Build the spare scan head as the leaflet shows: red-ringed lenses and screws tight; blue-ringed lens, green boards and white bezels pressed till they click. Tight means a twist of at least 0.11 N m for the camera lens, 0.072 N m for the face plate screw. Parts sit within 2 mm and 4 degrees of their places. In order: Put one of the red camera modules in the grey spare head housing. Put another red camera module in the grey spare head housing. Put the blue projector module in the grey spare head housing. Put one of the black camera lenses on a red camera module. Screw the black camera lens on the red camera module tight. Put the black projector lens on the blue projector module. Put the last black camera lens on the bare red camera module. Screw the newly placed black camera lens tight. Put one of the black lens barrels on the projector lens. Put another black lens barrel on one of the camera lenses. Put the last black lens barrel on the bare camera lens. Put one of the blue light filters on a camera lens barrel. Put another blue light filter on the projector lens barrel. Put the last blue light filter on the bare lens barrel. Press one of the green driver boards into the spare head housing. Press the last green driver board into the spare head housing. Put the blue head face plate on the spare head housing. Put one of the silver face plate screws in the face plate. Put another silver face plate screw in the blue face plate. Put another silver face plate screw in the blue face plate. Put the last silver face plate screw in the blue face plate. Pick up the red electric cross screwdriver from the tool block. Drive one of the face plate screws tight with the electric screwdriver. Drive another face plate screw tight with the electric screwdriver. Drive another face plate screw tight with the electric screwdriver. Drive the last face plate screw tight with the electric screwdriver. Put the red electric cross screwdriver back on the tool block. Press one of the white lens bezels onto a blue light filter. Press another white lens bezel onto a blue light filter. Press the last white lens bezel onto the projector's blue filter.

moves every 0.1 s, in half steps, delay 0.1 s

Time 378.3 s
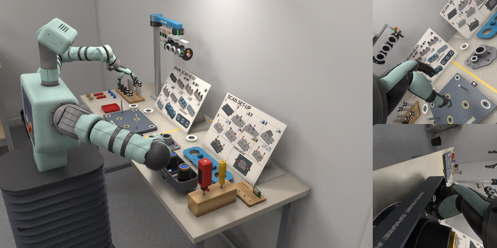C527 R477721593551582528451500587000t512532604i513550605m505538553e477656494 L424668684500600500410500457071t513503605i518419606m503418605e332633696

R499496496t500499500i500502500
R488480492t500499499i500502499
R475460488t500498499i500502499
R464440481499506501500t500498500
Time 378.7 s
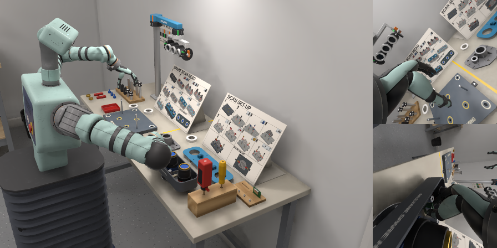C527 R476719592550582528451501587003t512530604i513553605m505538553e477655494 L424668684500600500410500457071t513503605i518419606m503418605e332633696

R460428480497516506500t500496500m500499502
R479424489495532513500i500499501m500500505
R501422499493546520500t501497501m500500505
R521422502496554522500m500500504
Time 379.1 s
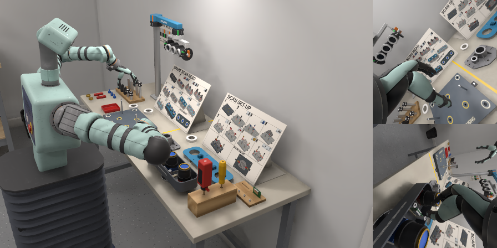C527 R470703588549586516468501595007t512526604i513555605m505537556e477649491 L424668684500600500410500457071t513503605i518419606m503418605e332633696

R534426496496556522500
R541442479499554523500m500500502
R543460461502554523500m500500502
R542478442503554521500
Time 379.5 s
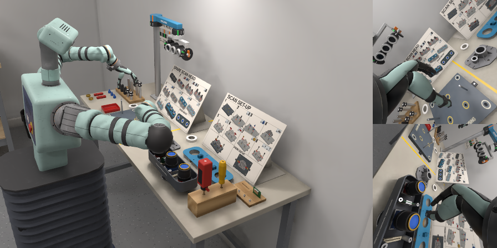C527 R478690585535594497510500600008t512525605i513553606m505537559e479639493 L424668684500600500410500457071t513503605i518419606m503418605e332633696

R541490427506554522500m500500502
R543488420509554522500
R543478420510554520500m500500502
R543456428512552516500
